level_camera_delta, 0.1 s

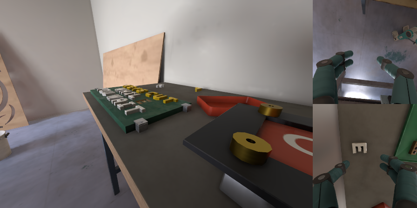R 606 46 98, 0 100 0, -69 0 -73, 72, tips 0 -45 145, 12 44 147, -12 44 147. L -546 -23 268, 0 100 0, 70 0 -71, 56, tips 0 37 145, 12 -35 147, -12 -36 146. Base. Camera 130, 0 34 94, 100 0 0

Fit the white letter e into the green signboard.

R525521497500500499501t500500500i500500500m500500500 L500500500500500500499t500500500i500499500m500500500 B500500500
